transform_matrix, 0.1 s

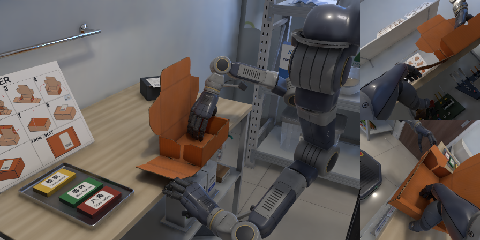R 459 -77 784, 10 -13 -99, -2 99 -14, 79, tips 15 0 124, 21 94 125, 4 94 125, -13 95 122, -27 95 107. L 366 268 744, 79 -21 -58, -56 15 -82, 63, tips 15 -8 124, 21 -86 126, 4 -86 125, -13 -87 122, -28 -89 109. Base. Camera -22 970 1372, 44 -79 -43, -87 -50 2
right matrix: -0.995 -0.015 0.099 0.459 -0.028 0.990 -0.135 -0.077 -0.096 -0.137 -0.986 0.784; gripper: 0.079; thumb: 0.015 0.000 0.124; index: 0.021 0.094 0.125; middle: 0.004 0.094 0.125; ring: -0.013 0.095 0.122; little: -0.027 0.095 0.107
left matrix: -0.262 -0.556 0.789 0.366 -0.965 0.150 -0.215 0.268 0.001 -0.818 -0.576 0.744; gripper: 0.063; thumb: 0.015 -0.008 0.124; index: 0.021 -0.086 0.126; middle: 0.004 -0.086 0.125; ring: -0.013 -0.087 0.122; little: -0.028 -0.089 0.109
base: 0.000 0.000 0.000

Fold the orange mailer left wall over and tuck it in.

right matrix: -0.995 -0.015 0.100 0.458 -0.030 0.989 -0.147 -0.077 -0.097 -0.150 -0.984 0.777; gripper: 0.078; thumb: 0.016 0.002 0.125; index: 0.021 0.096 0.125; ring: -0.013 0.095 0.121; little: -0.027 0.096 0.107
left matrix: -0.402 -0.528 0.748 0.371 -0.916 0.241 -0.322 0.266 -0.011 -0.814 -0.580 0.773; thumb: 0.015 -0.007 0.124; little: -0.027 -0.089 0.109
